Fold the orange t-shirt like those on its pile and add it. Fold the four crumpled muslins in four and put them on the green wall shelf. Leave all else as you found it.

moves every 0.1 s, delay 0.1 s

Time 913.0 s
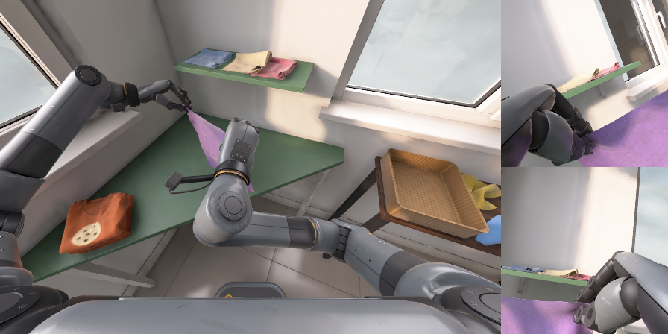C551 R489571329483552584545428553000t516539624i524550625m506552625r487548621e561613278 L448579376559579517442557442000t513457623i524447626m506446626r487453621e387574271 E500550

R487517484503510502500e477509485 L514500508509506507500
R486516485502509502500e475512479 L514499506508506506500
R487513486502508502500e477511478 L512499504507505505500
R490510489502506501500e483508482 L509499504506504503500
R494506493501504500500e488505487 L507499503504502502500
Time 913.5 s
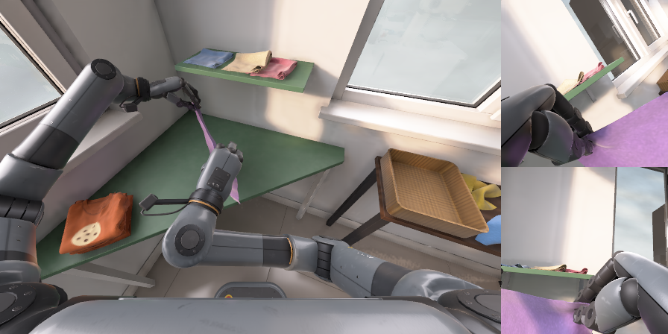C551 R483578322495547588555428542000t516539624i524550625m506552625r487548621e550618269 L455579378553582522431557456000t513457623i524447625m506446626r487453621e391575277 E500550

R497503496500502500500e494503493 L503500502502501501500
Re498501497
hold
hold
hold
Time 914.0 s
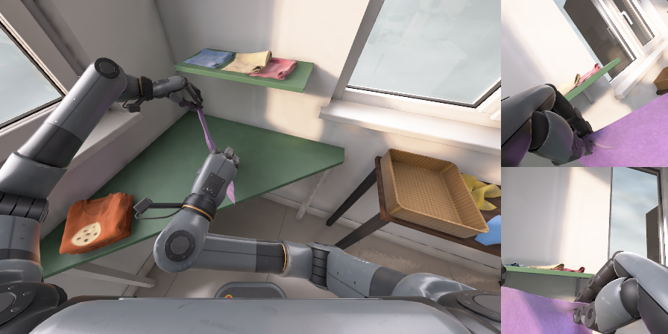C551 R482579321496547588555427541000t516539624i524550625m506552625r487548621e548619267 L456579379553582523430557458000t513457623i524447625m506446626r487453621e391575277 E500550

hold
hold
hold
hold
hold
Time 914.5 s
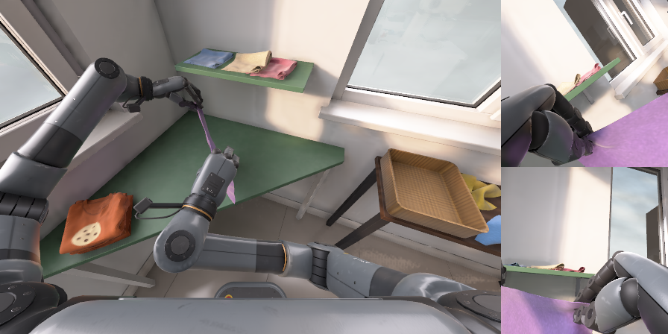C551 R482579321496547588555427541000t516539624i524550625m506552625r487548621e548619267 L456579379553582523430557458000t513457623i524447625m506446626r487453621e391575277 E500550

hold
hold
hold
hold
hold
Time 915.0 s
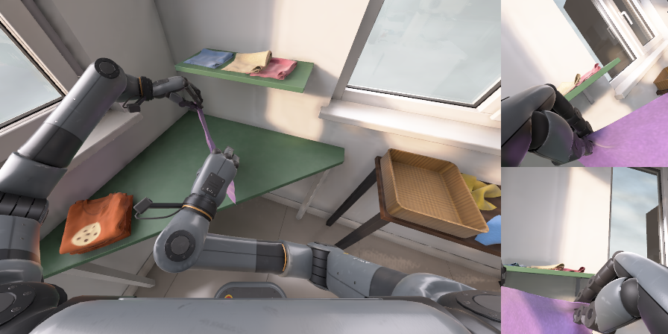C551 R482579321496547588555427541000t516539624i524550625m506552625r487548621e548619267 L456579379553582523430557458000t513457623i524447625m506446626r487453621e391575277 E500550

hold
hold
hold
hold
hold
